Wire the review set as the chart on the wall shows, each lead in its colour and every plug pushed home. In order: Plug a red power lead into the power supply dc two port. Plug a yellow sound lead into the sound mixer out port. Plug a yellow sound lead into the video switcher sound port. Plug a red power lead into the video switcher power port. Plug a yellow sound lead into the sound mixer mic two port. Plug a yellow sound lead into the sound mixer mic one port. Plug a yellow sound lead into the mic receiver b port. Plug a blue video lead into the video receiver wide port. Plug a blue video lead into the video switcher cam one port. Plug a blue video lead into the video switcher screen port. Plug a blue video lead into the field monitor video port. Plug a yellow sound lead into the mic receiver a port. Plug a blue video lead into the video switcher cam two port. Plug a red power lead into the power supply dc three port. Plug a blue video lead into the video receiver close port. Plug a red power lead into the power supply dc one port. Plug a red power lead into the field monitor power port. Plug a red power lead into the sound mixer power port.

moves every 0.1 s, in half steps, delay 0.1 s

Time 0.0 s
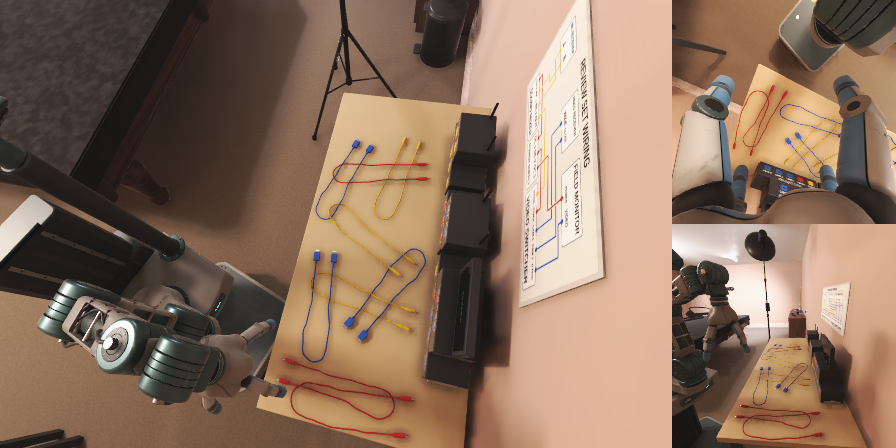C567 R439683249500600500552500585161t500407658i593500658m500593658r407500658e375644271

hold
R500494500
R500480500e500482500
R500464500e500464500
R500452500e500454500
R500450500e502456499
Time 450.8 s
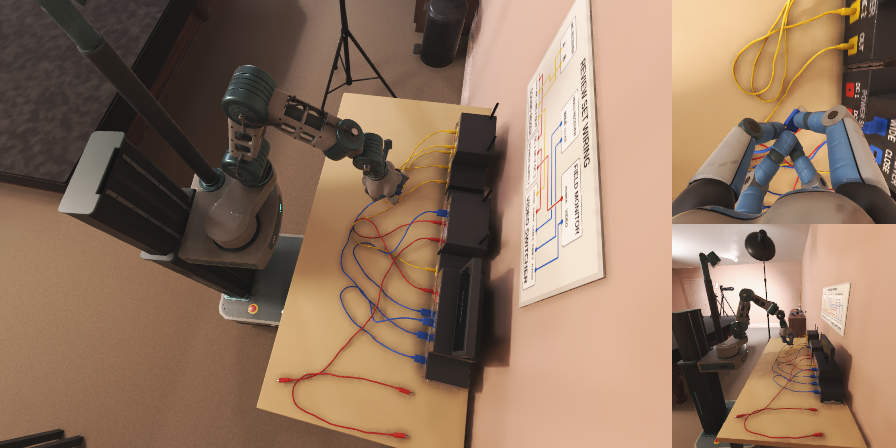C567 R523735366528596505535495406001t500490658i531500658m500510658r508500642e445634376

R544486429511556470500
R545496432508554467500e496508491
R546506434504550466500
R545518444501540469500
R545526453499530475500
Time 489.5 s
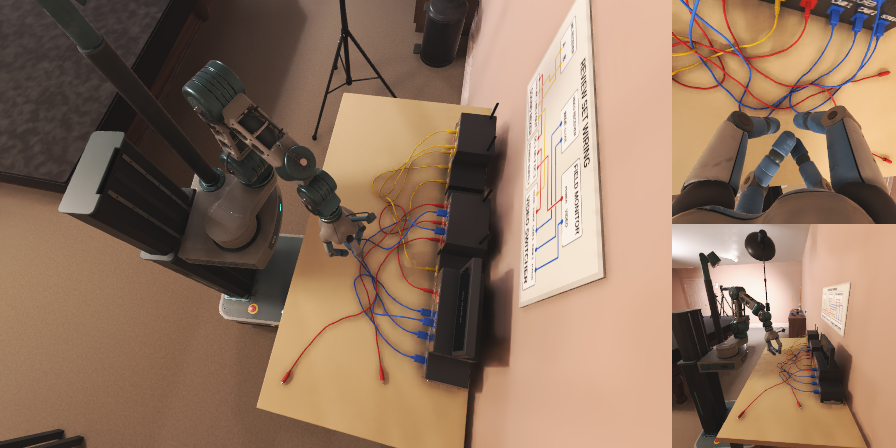C567 R487733321520595477418504443022t500480658i530500658m500520657r507500643e429631376

R432510389515540506500
R435510385512542508500
R437512388512544508500
R434512389510544507500
R437518388511544505500
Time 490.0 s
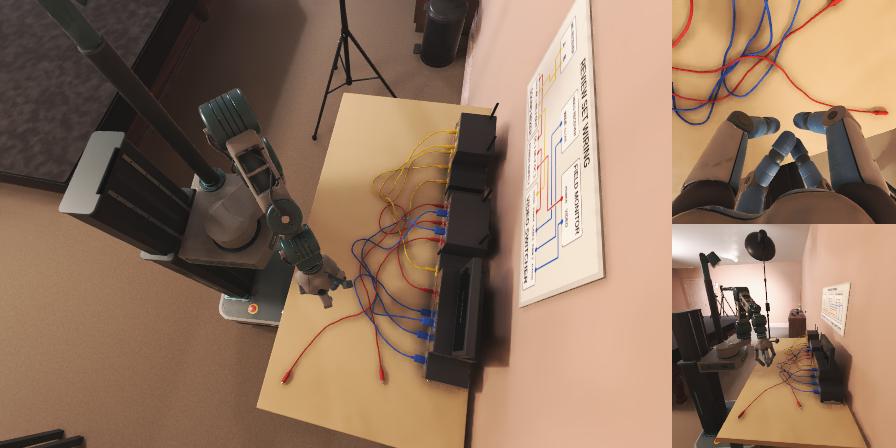C567 R469736292507599484402503479022t500480658i530500658m500520657r507500643e439633358

R439522386512546503500
R443528388510548501500
R445534388511548499500e510540386
R445538388511550499500
R446540391509550498500
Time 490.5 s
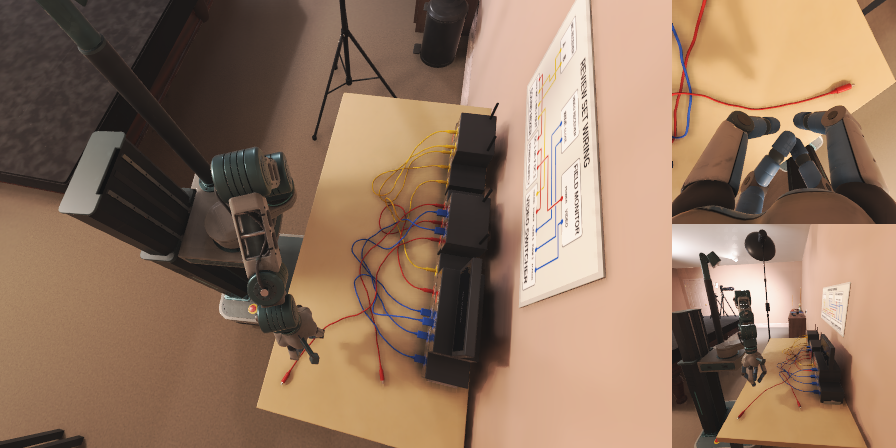C567 R454744263501600495403502522022t500480658i530500658m500520657r507500643e444642328

R454536401509546498500
R461530418507538498500
R472520440504528499500
R482512461502518501500
R491506481
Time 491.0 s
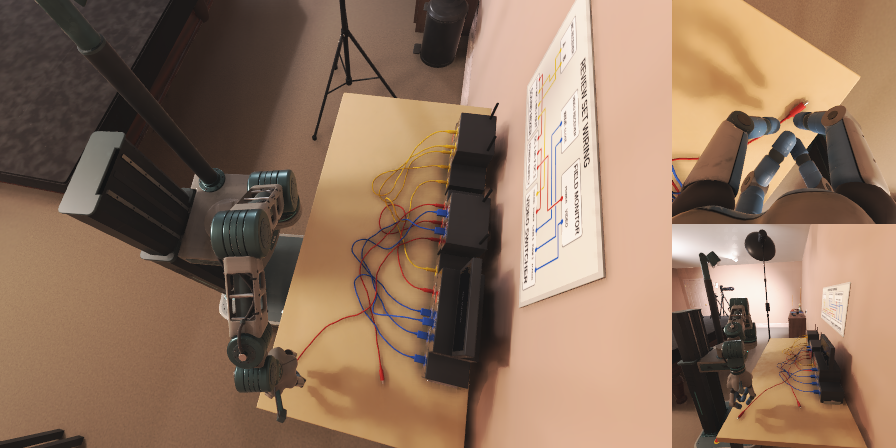C567 R445751244501600501414500552022t500480658i530500658m500520657r507500643e443650306

hold
hold
hold
hold
Rt500505500i509500500m500495500
hold
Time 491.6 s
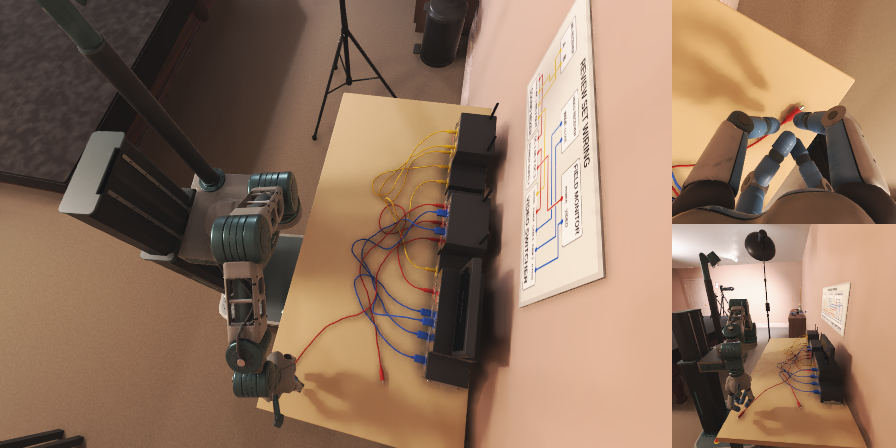C567 R444751243501600501415500552022t500480658i531500658m500520657r507500643e443651305

Ri509500500m500496500
Rt500501500i509500500
hold
hold
hold
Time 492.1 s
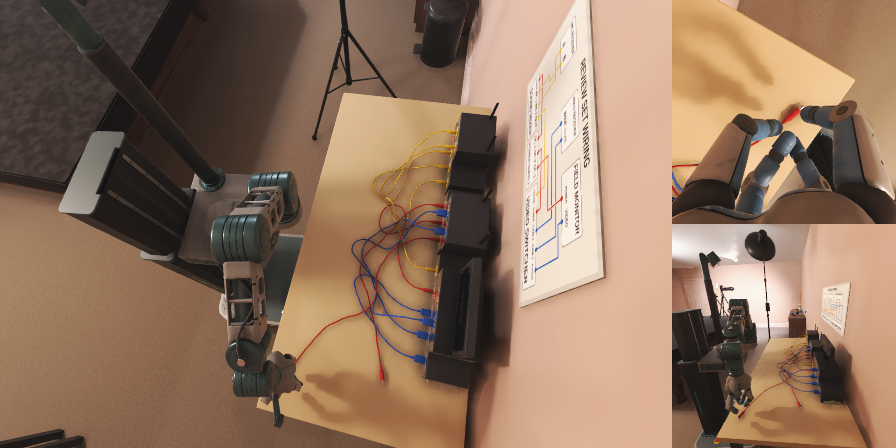C567 R444751243501600501415500552013t500484658i544500658m500516657r507500643e443651305

hold
hold
R501514504500502500500
R500528508500504500500
R500536508500504500500
R498534506
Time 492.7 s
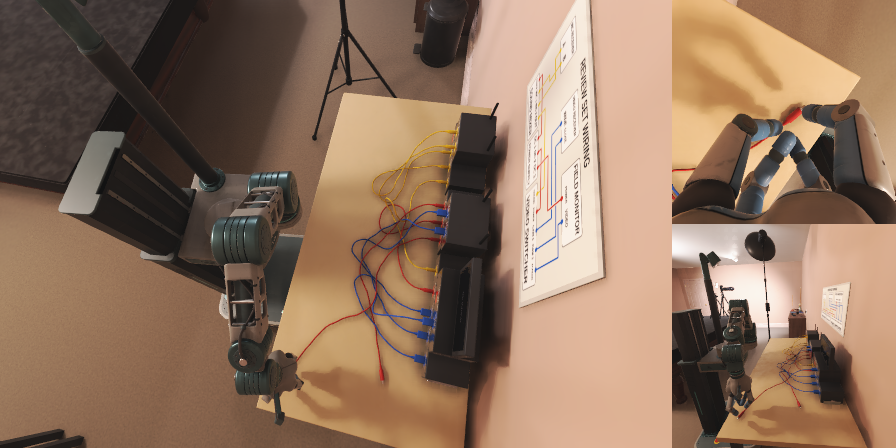C567 R444756244501600501416500554012t500484658i545500658m500516657r507500643e443652305

R499528504500502500500
R499520502
R500514500
R500510500
R499508498
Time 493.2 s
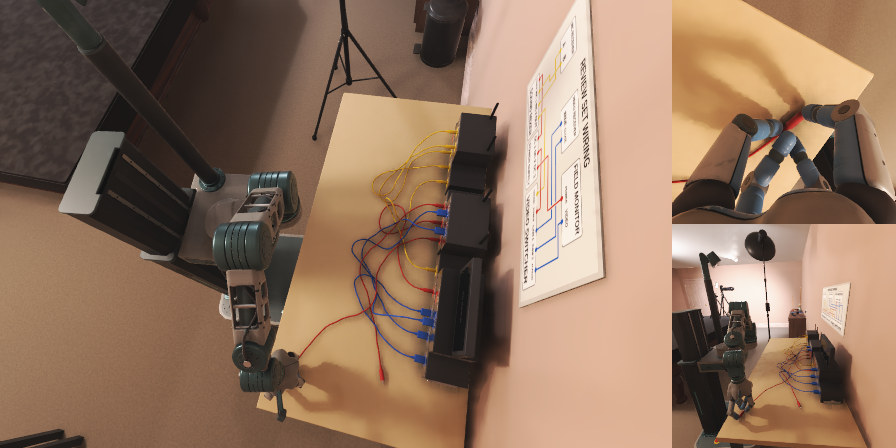C567 R444761245501600501416500554012t500484658i545500658m500516657r507500643e443654303

R499506498
hold
R500502500
Ri500500499
hold
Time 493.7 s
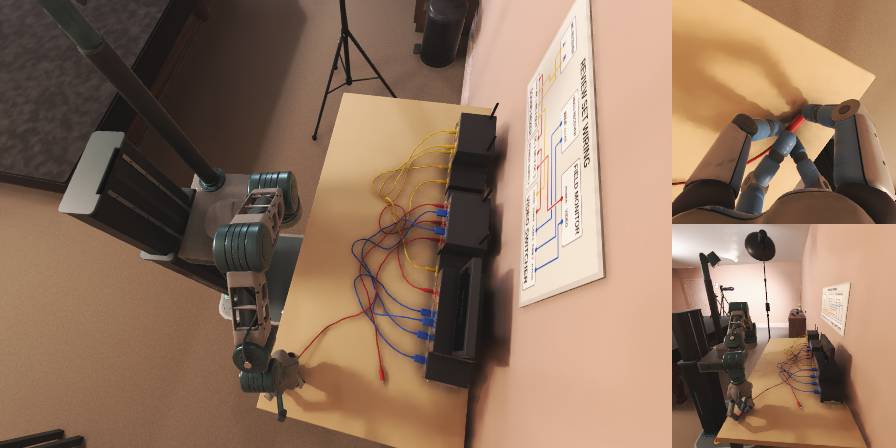C567 R444762244501600501416500554012t500484658i545500657m500516657r507500643e443654302

hold
R500502500
Ri500500501
Ri498500501
Ri497500501
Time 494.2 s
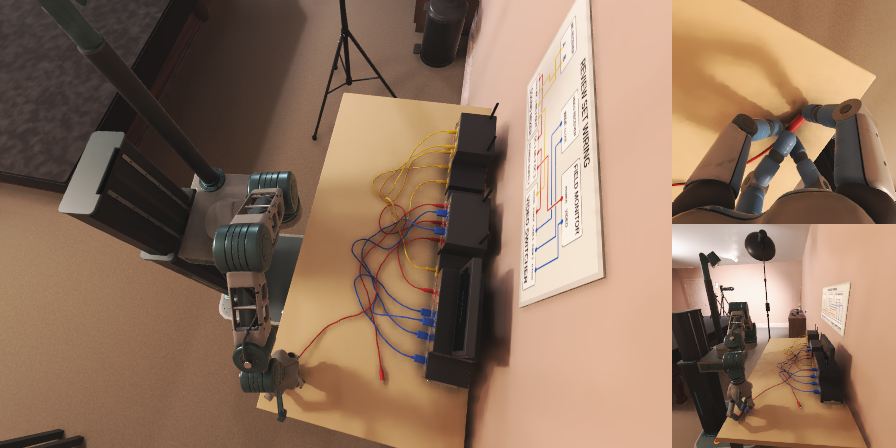C567 R444762244501600501416500554012t500484658i545500657m500516657r507500643e443655302

Ri497500501
Ri498500501
Ri500500501
Rt500502500i501500500m500498500
Rt500506500i502500499m500496499r500500501
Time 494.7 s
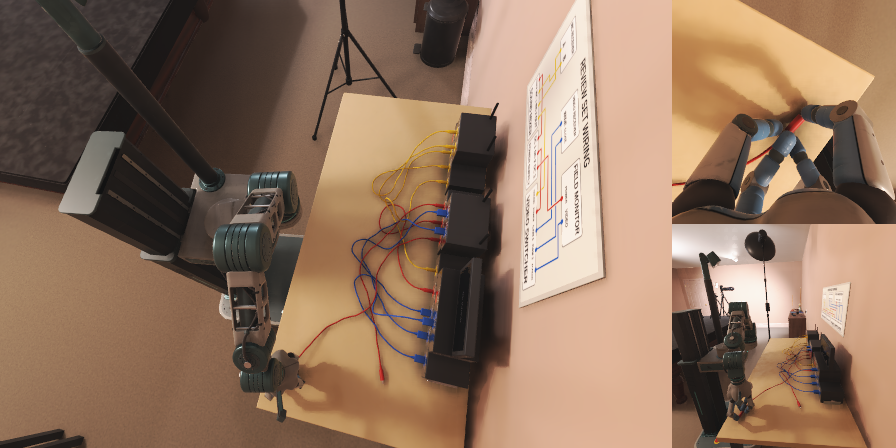C567 R444762244500600500416500554012t500485658i544500658m500515657r507500643e443654302

Ri503500499
Ri503500499m500495499r500500502
Rt500503500m500495499r499500502
Rt500504498
Rt500505498i498500500m500495499r498500501
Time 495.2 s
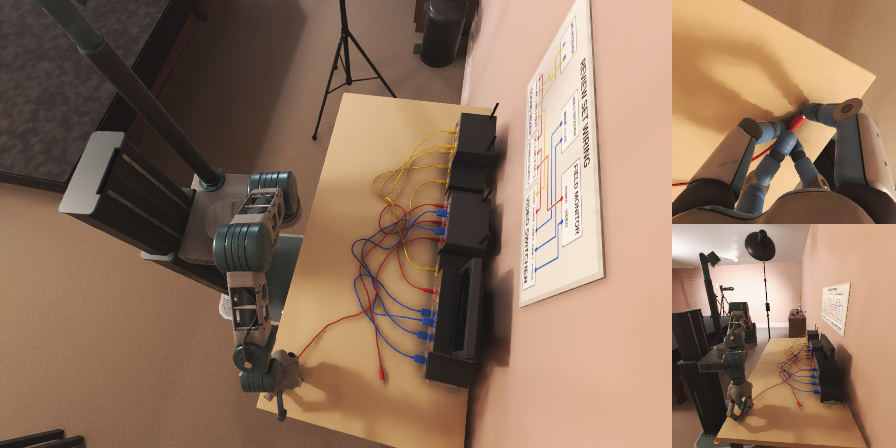C567 R444762244501600501416500554004t500489659i548500657m500512657r508500644e443655302

Rt500506496i496500500m500493497r497500500
Rt500507496i495500501m500492496
Rt500507495m500492496r499500500
hold
hold
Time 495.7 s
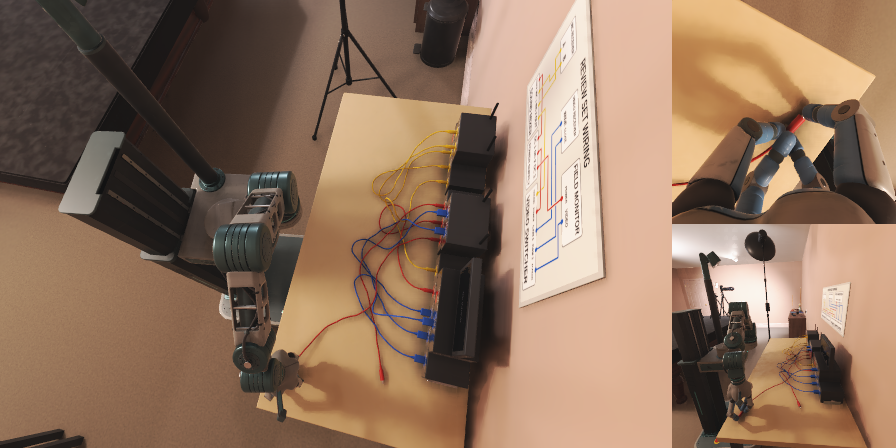C567 R444762244500600501416500554002t500490657i546500658m500511658r507500642e443654302

hold
R500496500
R500490500
R500478500
R500468500t500501501i502500499m500492496r500500501
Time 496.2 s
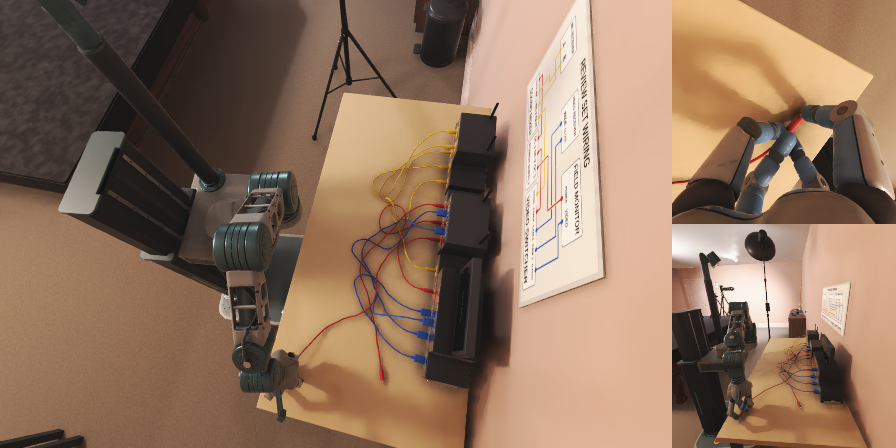C567 R444760244501600501416500554002t500490657i543500658m500511658r507500642e443653303

R500466500t500502501i503500499
R500474500t500504501
R500486500t500506499i501500500m500492496
R500494500t500507496
Rt500505496i499500500
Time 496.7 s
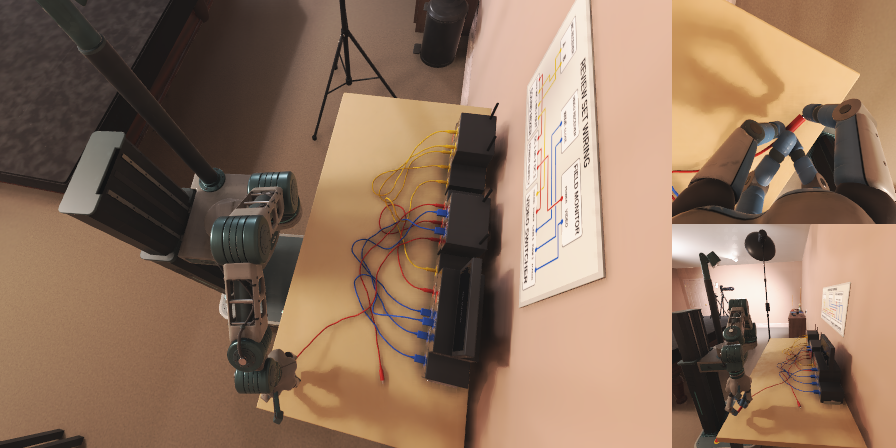C567 R444754244501600501416500554002t500490660i546500657m500511658r508500643e443651305

hold
hold
Rt500502498i495500500m500493496
Ri496500501m500492495
Rt500504497i496500501
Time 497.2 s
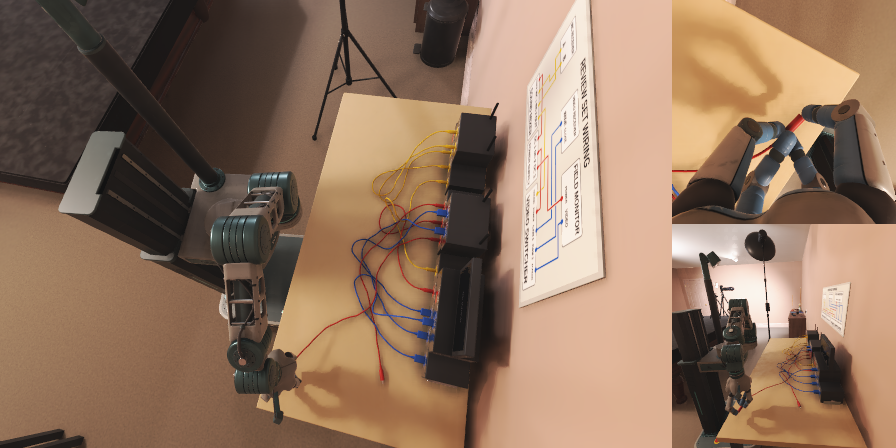C567 R444754244501600501416500554003t500488658i543500658m500510657r508500643e443651305

Rt500506496i497500501
Rt500508496i497500501m500492496
Rt500509496i496500501
Rt500509497i495500500
hold
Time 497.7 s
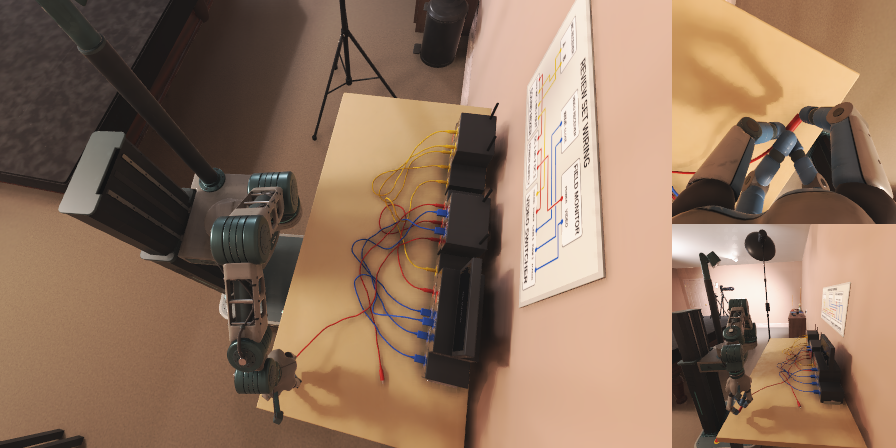C567 R444754244501600501416500554002t500490658i539500659m500511657r508500643e443651305

hold
hold
Rt500500499i492500498m500492496
Ri491500498
Rt500501498i491500498
Rt500504497i492500497m500492495
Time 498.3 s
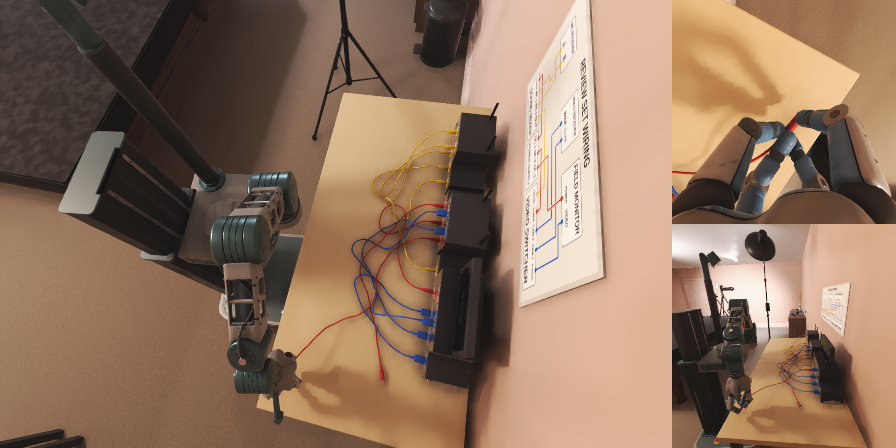C567 R444754244501600501416500554003t500488658i531500658m500510657r508500643e443651305

Rt500506497i493500498
Rt500508497i496500499m500492496
hold
hold
hold
